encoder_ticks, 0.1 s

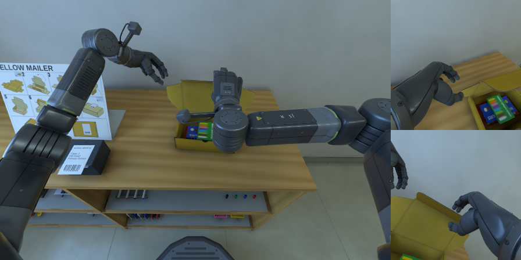R joints 84 31 -93 123 -5 -97 95, 533 -69 261, 76 -2 -65, 65 -9 76, 35, tips 15 22 124, 23 72 125, 6 72 125, -10 40 64, -21 39 58. L joints 69 25 -37 70 66 -73 32, 648 125 228, -9 -56 -83, -99 11 4, 34, tips 15 -22 124, 23 -71 125, 6 -71 125, -10 -40 66, -22 -39 60. Torso joints 302. Base. Head 0 47. Camera 91 1 570, 66 0 -76, 0 -100 0
3008,2398,994,3452,1990,946,3133,35,15,22,124,23,72,125,6,72,125,-10,40,64,-21,39,58,2828,2338,1626,2839,2802,1218,2409,34,15,-22,124,23,-71,125,6,-71,125,-10,-40,66,-22,-39,60,302,0,0,2048,2048,2582

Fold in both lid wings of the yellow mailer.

3015,2526,1049,3500,2123,1062,3143,35,15,22,124,23,72,125,6,72,125,-10,40,66,-21,39,59,2825,2339,1626,2842,2800,1219,2412,34,15,-23,125,23,-72,125,6,-72,125,-10,-40,66,-21,-39,59,303,0,0,2048,2048,2582
